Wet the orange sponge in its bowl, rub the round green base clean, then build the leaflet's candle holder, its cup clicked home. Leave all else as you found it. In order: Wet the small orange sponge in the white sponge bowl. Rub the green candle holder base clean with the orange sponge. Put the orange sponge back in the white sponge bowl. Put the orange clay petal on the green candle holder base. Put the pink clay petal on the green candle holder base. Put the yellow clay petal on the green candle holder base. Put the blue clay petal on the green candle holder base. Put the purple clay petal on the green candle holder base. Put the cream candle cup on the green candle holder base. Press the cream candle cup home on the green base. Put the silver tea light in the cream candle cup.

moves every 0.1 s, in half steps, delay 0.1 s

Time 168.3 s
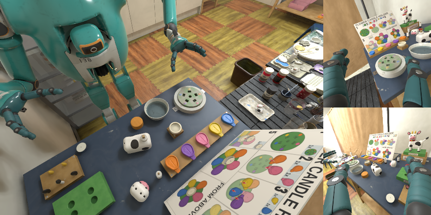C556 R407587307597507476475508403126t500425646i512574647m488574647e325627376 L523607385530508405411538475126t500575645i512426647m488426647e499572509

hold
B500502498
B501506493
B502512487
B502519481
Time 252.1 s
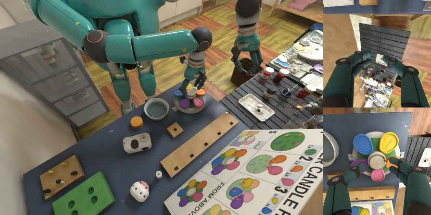C556 R526620354503600502580496559056t500463645i512535646m488536646e450563348 L581606367528593475446537575025t500522646i512480646m488480647e574510443

R482434508499500497500
R465430512497500492500
R453442515492500484500
R445462519488500476500
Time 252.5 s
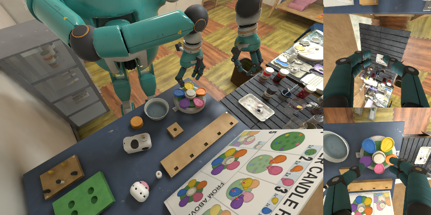C556 R520605356510599498580493560056t500463645i512535646m488536646e443556339 L581606367528593475446537575025t500522646i512480646m488480647e574510443

R444472521488500471500
R446478521489500474500
R451482521489500478500
R461488517493500484500
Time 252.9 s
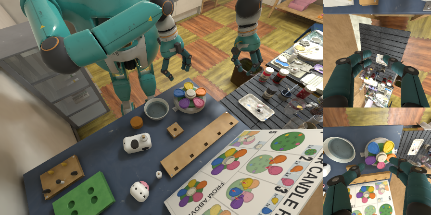C556 R509600360530595489578483561056t500463645i512535646m488536646e429558330 L581606367528593475446537575025t500522646i512480646m488480647e574510443

R472492510496500488500
R487496506
hold
hold
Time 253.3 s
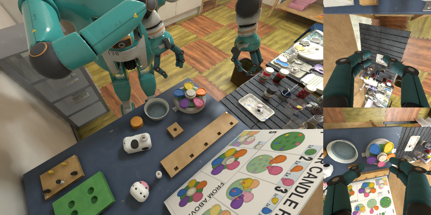C556 R505598362535593487577480561056t500463645i512535646m488536646e425559328 L581606367528593475446537575025t500522646i512480646m488480647e574510443

R500500500
hold
hold
hold
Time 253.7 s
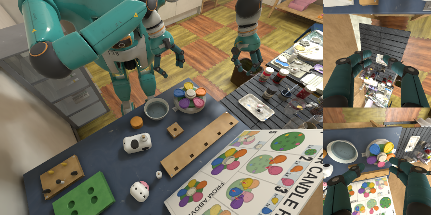C556 R505598362535593487577480561056t500463645i512535646m488536646e425559328 L581606367528593475446537575025t500522646i512480646m488480647e574510443

hold
hold
hold
hold
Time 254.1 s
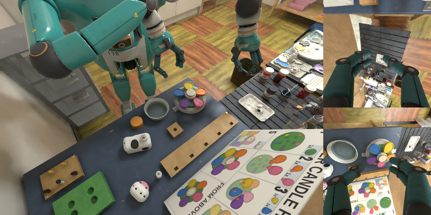C556 R505598362535593487577480561056t500463645i512535646m488536646e425559328 L581606367528593475446537575025t500522646i512480646m488480647e574510443

hold
hold
hold
hold
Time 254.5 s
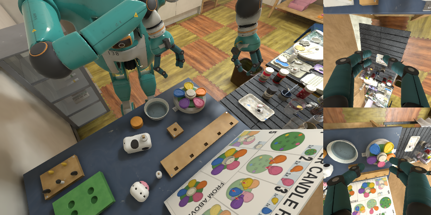C556 R505598362535593487577480561056t500463645i512535646m488536646e425559328 L581606367528593475446537575025t500522646i512480646m488480647e574510443

hold
hold
hold
hold
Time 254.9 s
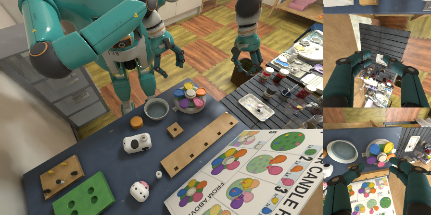C556 R505598362535593487577480561056t500463645i512535646m488536646e425559328 L581606367528593475446537575025t500522646i512480646m488480647e574510443

done
